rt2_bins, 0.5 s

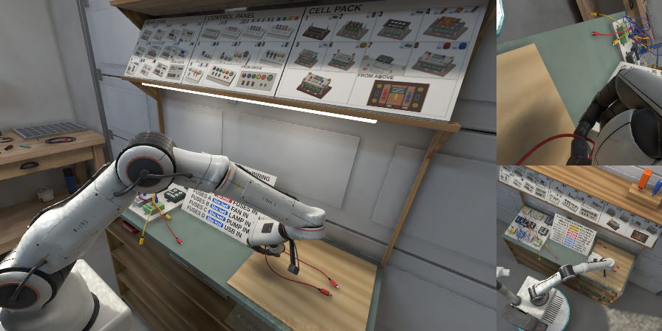R 582 -294 54, 45 5 -89, -22 97 -6, 0, tips 24 56 154, 27 74 156, 9 64 89, -14 61 79, -31 59 72. Base. Camera 16 -550 662, 77 49 -40, 56 -83 6

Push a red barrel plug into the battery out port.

0 127 150 104 136 137 132 255 128 128 128 128 128 128 128 128 128 128 128 128 128 128 128 128 128 128
